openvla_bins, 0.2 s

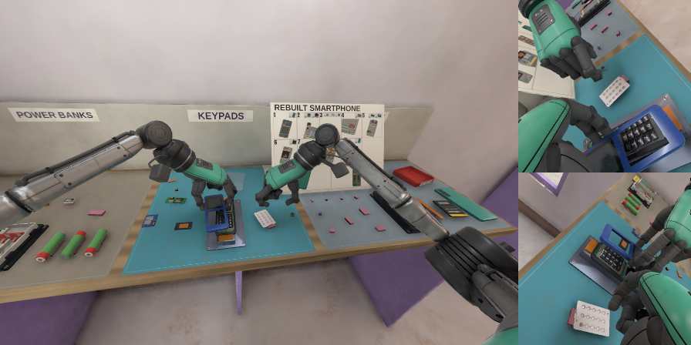R 49 92 517, -6 83 56, -98 5 -19, 28, tips 16 17 106, 16 77 108, 6 44 75, -10 40 66, -22 39 60. L -117 84 501, -5 83 56, -96 12 -26, 45, tips 15 -16 124, 25 -76 125, 6 -77 125, -10 -41 57, -22 -42 52. Base. Camera 413, 6 -83 -55

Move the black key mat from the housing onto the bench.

107 131 123 128 128 128 74 128 128 128 128 128 128 128 128 128 128 128 128 128 128 128 104 135 116 130 106 114 80 128 128 128 128 128 128 128 128 128 128 127 128 128 127 127 128 128 128
